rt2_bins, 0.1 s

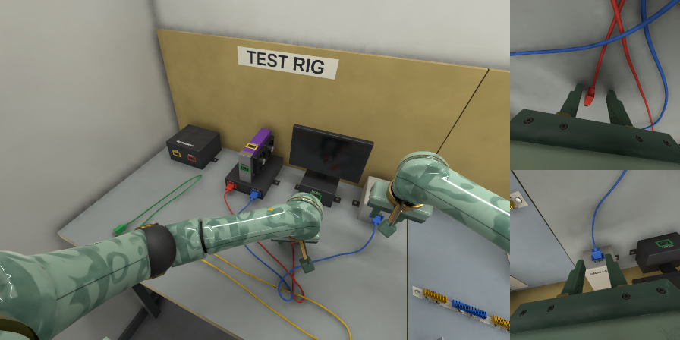R 614 -93 118, 36 0 -93, 1 100 1, 36. L 516 109 15, 31 13 -94, -38 92 0, 42. Base. Head 25 41. Camera 137 36 598, 68 32 -66, 43 -90 0

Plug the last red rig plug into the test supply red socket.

0 128 128 128 128 128 128 172 128 128 129 128 128 128 250 128 128 128 128 128
